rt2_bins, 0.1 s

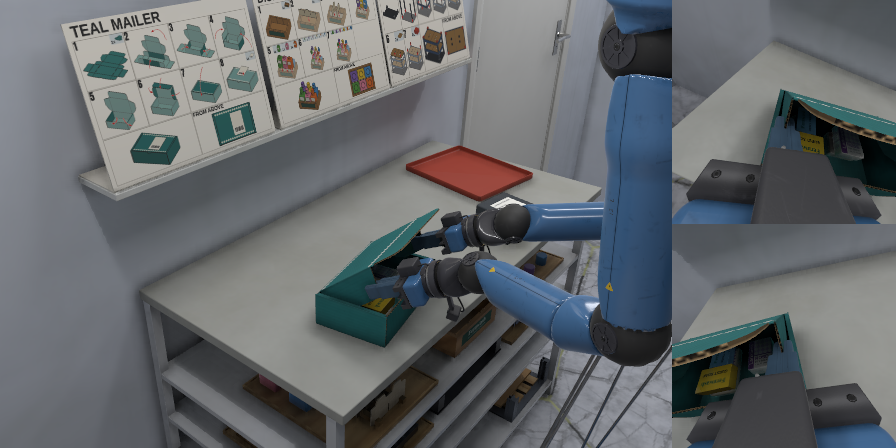R 529 -60 117, 88 14 -45, 12 -99 -6, 2. L 493 154 118, 87 17 -45, 23 -97 7, 2. Base. Camera -114 1022 840, 55 -68 -48, -78 -63 0

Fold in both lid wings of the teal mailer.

0 128 128 128 128 128 128 196 128 128 128 128 128 128 255 128 128 128
